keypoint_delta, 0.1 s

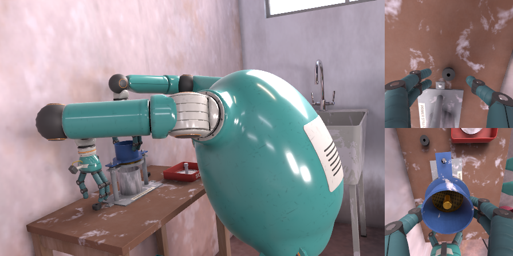R -275 267 1270, 0 100 -2, 85 -1 -53, 78, tips 0 -51 145, 12 43 147, -12 44 147. L -382 402 1134, 0 100 -1, -86 0 51, 65, tips 0 42 145, 12 -41 146, -12 -41 147. Base. Camera 454, -2 17 98, 99 10 0

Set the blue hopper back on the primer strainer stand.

R500505500512501492488501508t500525498i500480498m500480498 L500500500496500502504500498t500500500i500501500m500500500 B500500500
